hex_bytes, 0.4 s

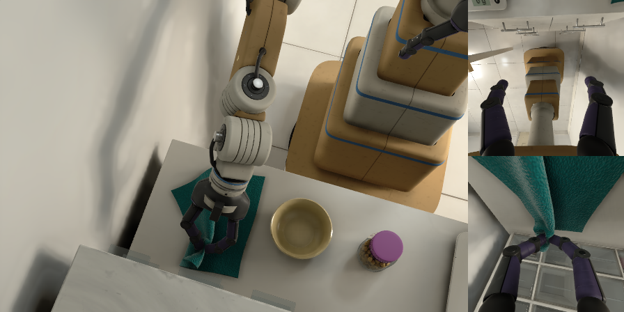R -64 847 165, -30 83 -47, 93 15 -33, 0, tips 0 -6 145, 0 11 146. L 326 643 397, 0 100 0, -95 0 30, 126, tips 0 75 146, 0 -74 147. Camera 1700, -1 93 36, 100 1 0

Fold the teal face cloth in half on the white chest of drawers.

86489B8D982880D7E3FFF8008008008008008008007FF800800800800000800800800800800800
